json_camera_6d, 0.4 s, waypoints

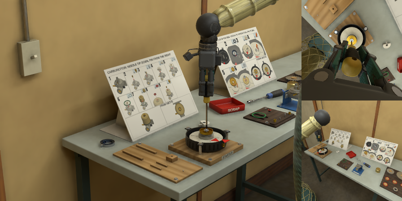R 200 -41 1806, 1 94 34, 17 -33 93, 30. Camera 809, -1 -94 -34
{"arm": {"position": [0.200, -0.041, 1.806], "rotation": [-0.986, -0.051, 0.160, 0.168, -0.334, 0.928], "gripper": 0.030}}

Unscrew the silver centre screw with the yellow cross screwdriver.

{"arm": {"position": [0.199, -0.042, 1.808], "rotation": [-0.509, -0.288, 0.811, 0.861, -0.182, 0.475], "gripper": 0.000}}
